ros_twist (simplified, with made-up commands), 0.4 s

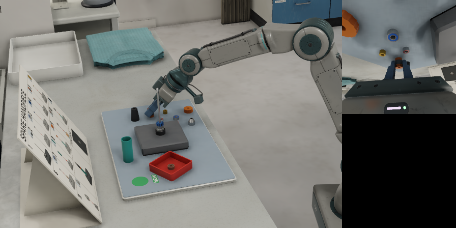R 671 -215 36, 62 -15 -77, 24 97 0, 19. Base. Camera 529 1363 852, 4 -88 -47, -100 -2 -5

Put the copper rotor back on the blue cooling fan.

twist: {linear: {x: -0.006, y: 0.040, z: 0.181}, angular: {x: 0.00, y: 0.00, z: 0.00}}
gripper: {position: 0.000}
cmd_vel: {linear: {x: 0.000, y: 0.000}, angular: {z: 0.000}}
